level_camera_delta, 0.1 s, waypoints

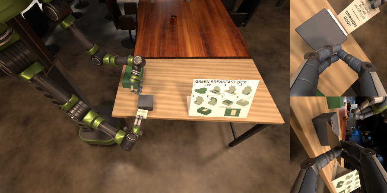R -98 907 438, 25 16 95, 4 -99 16, 0, tips 0 -3 142, 12 8 147, -12 6 147. L -120 860 625, 9 91 -41, -74 -21 -64, 0, tips 0 5 144, 12 -3 146, -12 -5 146. Base. Camera 1817, -6 82 56, 100 7 0

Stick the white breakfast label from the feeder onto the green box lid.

R502473496494500502500t500513493i500479488m500479488 L500500500t500499500i500501500m500499500 B500501500
